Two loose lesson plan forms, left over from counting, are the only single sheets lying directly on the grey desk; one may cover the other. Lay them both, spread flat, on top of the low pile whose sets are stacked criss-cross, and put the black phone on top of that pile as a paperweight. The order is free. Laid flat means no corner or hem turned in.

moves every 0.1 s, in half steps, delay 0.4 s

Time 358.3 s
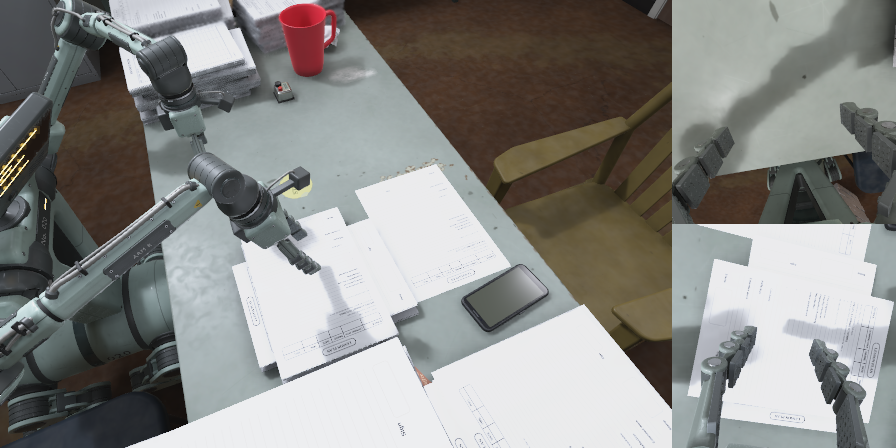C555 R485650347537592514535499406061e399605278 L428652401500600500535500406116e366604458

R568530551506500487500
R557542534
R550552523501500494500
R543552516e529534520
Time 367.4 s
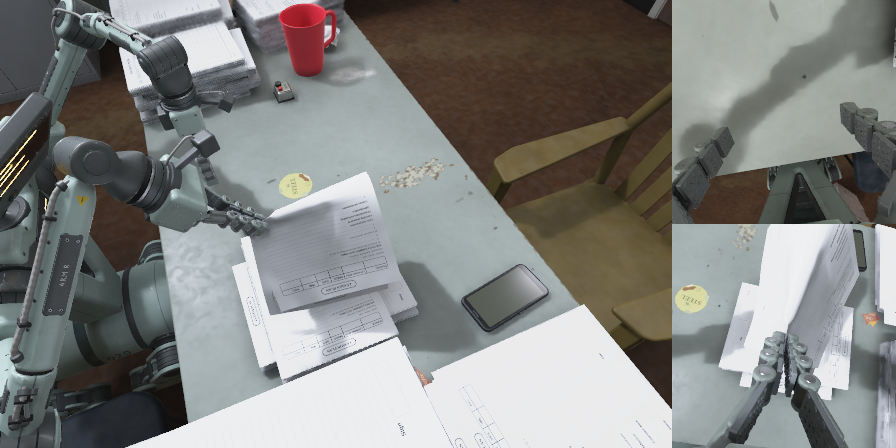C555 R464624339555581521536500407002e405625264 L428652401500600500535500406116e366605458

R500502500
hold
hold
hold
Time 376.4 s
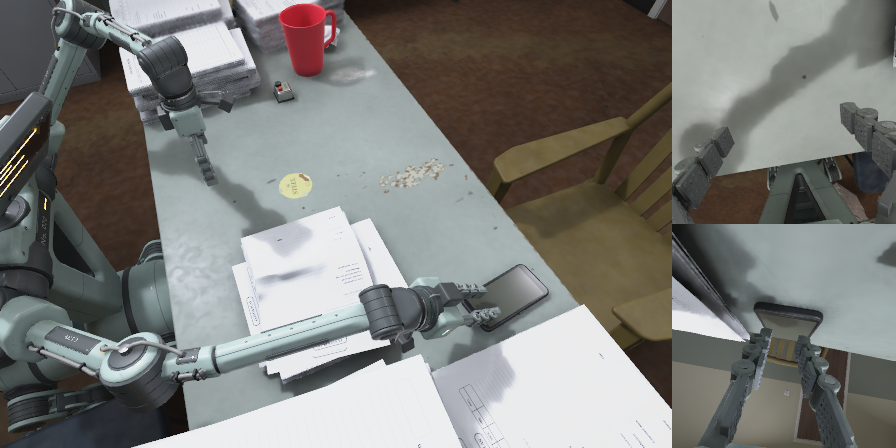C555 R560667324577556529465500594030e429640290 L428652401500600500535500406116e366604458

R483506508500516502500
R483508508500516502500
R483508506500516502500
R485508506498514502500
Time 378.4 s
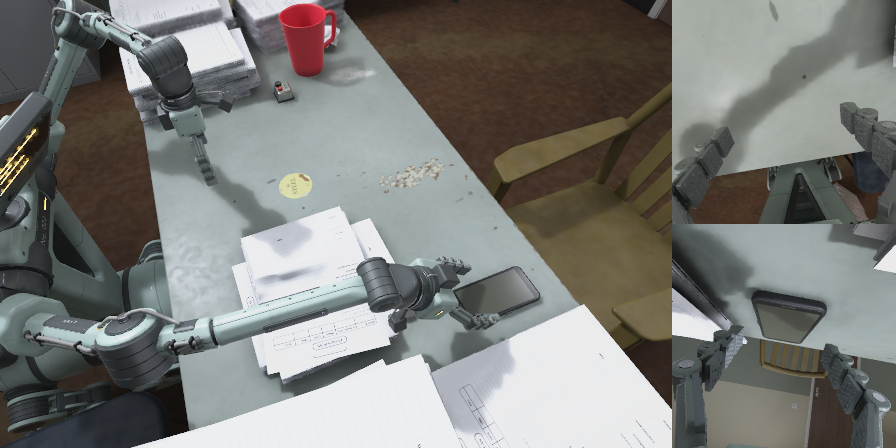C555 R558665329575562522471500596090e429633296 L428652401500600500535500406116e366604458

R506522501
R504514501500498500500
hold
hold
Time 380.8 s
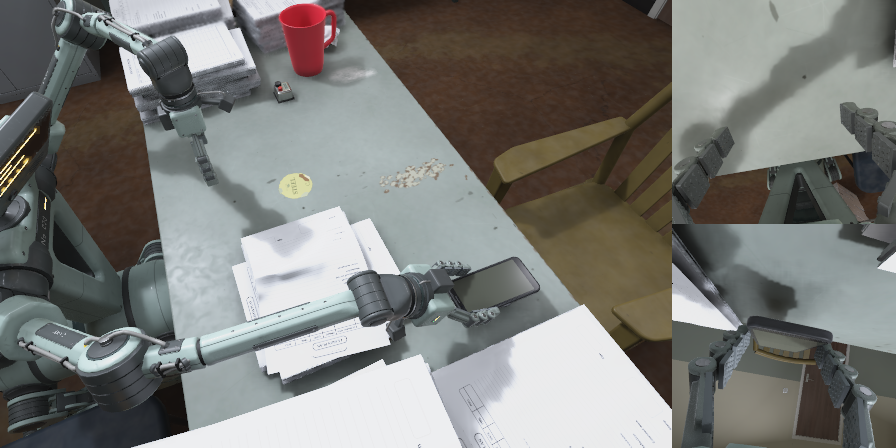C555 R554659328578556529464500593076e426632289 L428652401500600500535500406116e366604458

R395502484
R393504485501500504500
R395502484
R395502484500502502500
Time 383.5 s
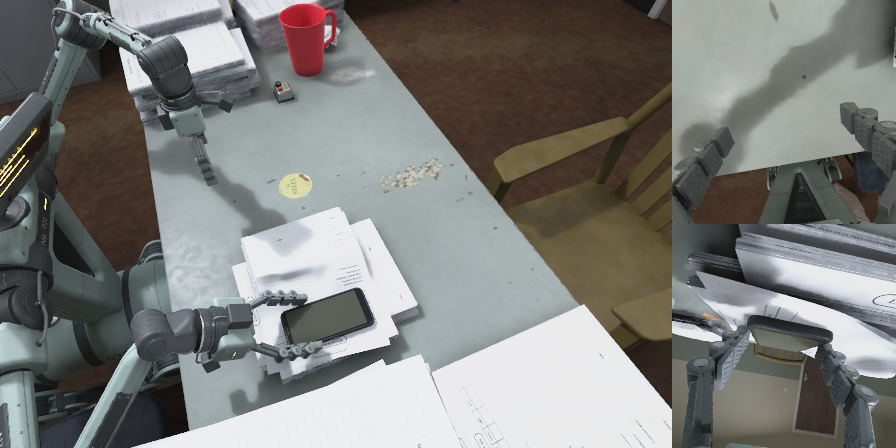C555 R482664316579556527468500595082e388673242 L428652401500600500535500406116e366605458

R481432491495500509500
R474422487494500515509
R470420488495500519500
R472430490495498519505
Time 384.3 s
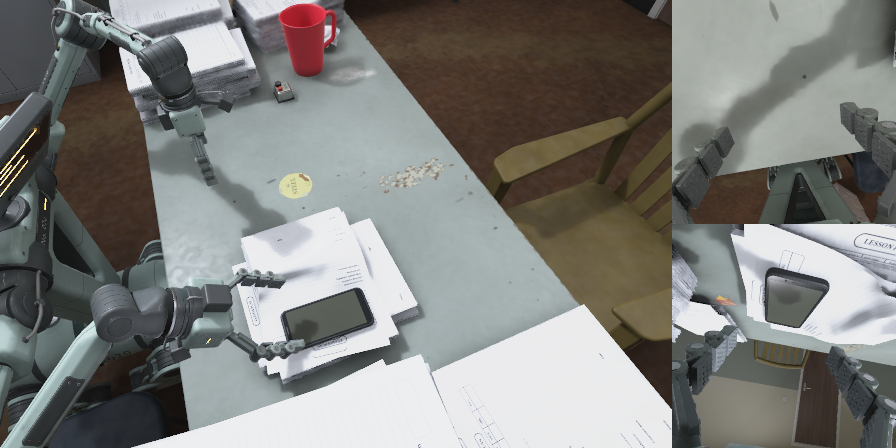C555 R476646313572565524468500595101e380642241 L428652401500600500535500407116e366605458

hold
hold
hold
hold
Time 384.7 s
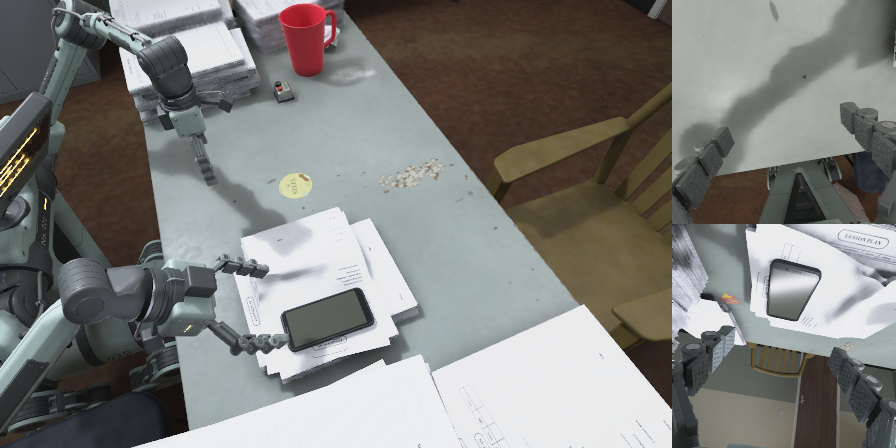C555 R473637312567571523467500594105e377630244 L428652401500600500535500406116e366605458

hold
hold
hold
hold
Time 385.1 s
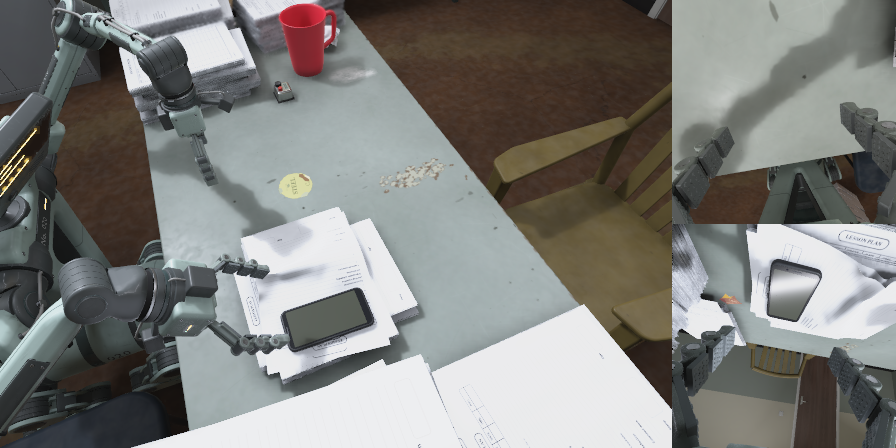C555 R473637312567571523467500594105e377630244 L428652401500600500535500406116e366605458

hold
hold
hold
hold
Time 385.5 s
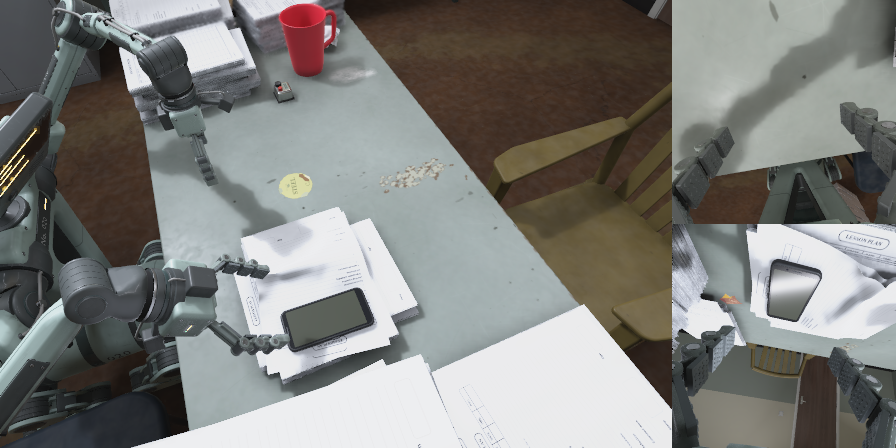C555 R473637312567571523467500594105e377631244 L428652401500600500535500406116e366605458

done
